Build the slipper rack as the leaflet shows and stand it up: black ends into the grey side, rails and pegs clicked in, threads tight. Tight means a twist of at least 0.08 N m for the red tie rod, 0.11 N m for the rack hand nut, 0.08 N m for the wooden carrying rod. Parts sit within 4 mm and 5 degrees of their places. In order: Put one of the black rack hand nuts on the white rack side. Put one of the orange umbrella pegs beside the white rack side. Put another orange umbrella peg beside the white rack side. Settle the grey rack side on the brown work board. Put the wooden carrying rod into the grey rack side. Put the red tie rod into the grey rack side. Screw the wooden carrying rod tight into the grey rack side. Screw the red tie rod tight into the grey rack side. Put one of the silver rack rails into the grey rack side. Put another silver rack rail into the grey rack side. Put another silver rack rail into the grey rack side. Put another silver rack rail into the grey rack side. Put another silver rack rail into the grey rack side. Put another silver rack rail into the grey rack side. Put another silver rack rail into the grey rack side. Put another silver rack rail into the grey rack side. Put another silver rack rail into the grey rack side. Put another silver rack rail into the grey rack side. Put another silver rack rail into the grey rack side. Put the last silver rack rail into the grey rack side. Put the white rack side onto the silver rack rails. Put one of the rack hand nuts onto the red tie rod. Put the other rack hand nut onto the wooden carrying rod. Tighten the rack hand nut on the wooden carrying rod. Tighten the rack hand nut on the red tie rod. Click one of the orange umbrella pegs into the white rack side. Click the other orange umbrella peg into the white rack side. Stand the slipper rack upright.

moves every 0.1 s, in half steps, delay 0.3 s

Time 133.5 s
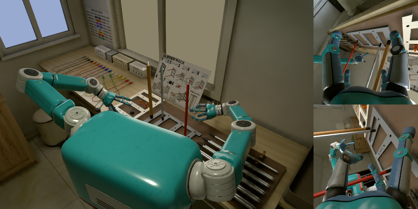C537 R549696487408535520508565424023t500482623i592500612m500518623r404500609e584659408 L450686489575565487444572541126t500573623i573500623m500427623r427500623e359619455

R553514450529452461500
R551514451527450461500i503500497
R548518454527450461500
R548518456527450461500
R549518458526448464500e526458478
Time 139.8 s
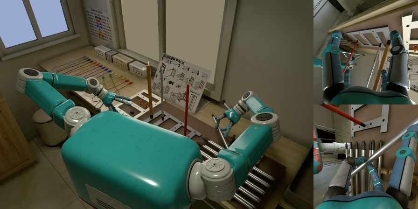C537 R575696461429569487570568478004t500492623i596500609m500509623r402500607e598642399 L450686489575565487444572541126t500573623i573500623m500427623r427500623e359619455

R464466542466540543500
R463468546464538544500e479528512
R459472552464536544500
R453472560464536544500
R445474569462538543500
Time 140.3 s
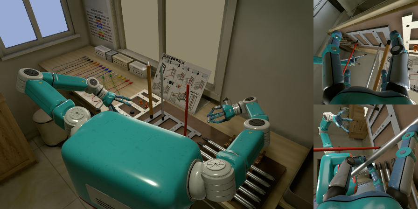C537 R564687472405532504522573435004t500492623i596500609m500509623r402500607e593652402 L450686489575565487444572541126t500573623i573500623m500427623r427500623e359619455

R437478574461536541500
R425482578463534534500
R416488582465532529500
R409490580468532524500
R403494575470530517500e460500524
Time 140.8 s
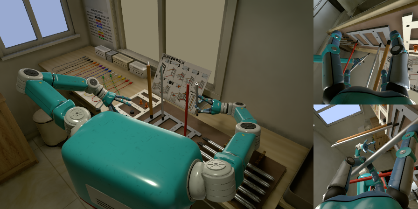C537 R549680491405500531472543414004t500492623i596500609m500509623r402500607e587659405 L450686489575565487444572541126t500573623i573500623m500427623r427500623e359619455

R403498569472528512500e454494526
R407502561475528508500
R425504547480522505500
R443508532486516503500
R470510517492510503500
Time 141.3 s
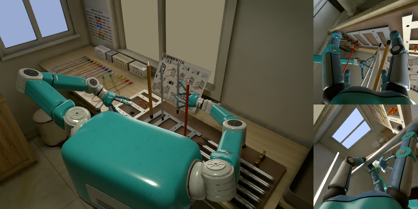C537 R524679512418496557443509419004t500492623i596500609m500509623r402500607e576661412 L450686489575565487444572541126t500573623i573500623m500427623r427500623e359619455

R487510505t500525481m500463465
R497506499
R497502499
R499500498
hold
